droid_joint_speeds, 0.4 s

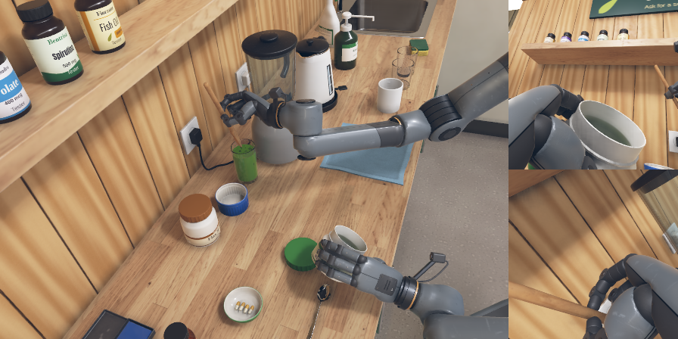R joints 32 24 5 65 -49 -50 147, 749 -531 1178, 94 -23 -26, -21 -97 7, 0, tips 17 34 107, 25 54 109, 6 45 63, -14 42 56. L joints 42 14 -57 49 -143 -36 -129, 626 -158 1005, 34 -90 -26, -69 -6 -72, 86, tips 17 11 122, 28 -92 126, 6 -93 126, -17 -91 121. Torso joints 784. Camera 905 314 1721, -19 -74 -65, -93 34 -11

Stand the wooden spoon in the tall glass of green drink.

[0.37, -0.05, 0.17, -0.46, 0.03, -0.35, 0.25, 1.00, 0.000, 0.000, 0.000, 0.000, 0.000, 0.000, 0.000, 0.000, 0.000, 0.000, 0.000, 0.000, 0.00, 0.00, 0.00, 0.01, 0.00, 0.00, -0.01, 0.25, 0.000, 0.000, 0.000, 0.000, 0.000, 0.000, 0.000, 0.000, 0.000, 0.000, 0.000, 0.000, 0.000]
